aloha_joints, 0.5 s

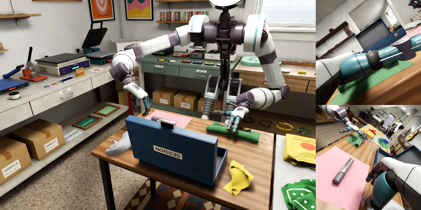R joints 86 56 -67 86 107 -70 -63, 732 -299 918, 0 0 -100, 11 99 0, 44, tips 21 26 153, 30 90 155, 6 90 154. L joints 3 26 -15 131 -19 -45 40, 541 191 787, 49 0 -87, -87 1 -49, 119, tips 154 -2 40, 37 -175 123, 6 -186 129. Torso joints 475. Base. Camera 1655 294 1456, -80 -42 -42, -45 89 -2
[0.050, 0.452, -0.264, 2.290, -0.338, -0.788, 0.695, 1.00, 0.154, -0.002, 0.040, 0.037, -0.175, 0.123, 0.006, -0.186, 0.129, 1.507, 0.971, -1.165, 1.500, 1.872, -1.218, -1.095, 0.37, 0.021, 0.026, 0.153, 0.030, 0.090, 0.155, 0.006, 0.090, 0.154, 0.475, 0.000, 0.000, 0.000]

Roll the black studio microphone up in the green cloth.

[0.044, 0.444, -0.263, 2.270, -0.349, -0.765, 0.700, 1.00, 0.155, -0.002, 0.039, 0.037, -0.175, 0.123, 0.006, -0.187, 0.129, 1.507, 0.971, -1.165, 1.500, 1.872, -1.218, -1.095, 0.37, 0.021, 0.026, 0.153, 0.030, 0.090, 0.155, 0.006, 0.090, 0.154, 0.475, 0.000, 0.000, 0.000]
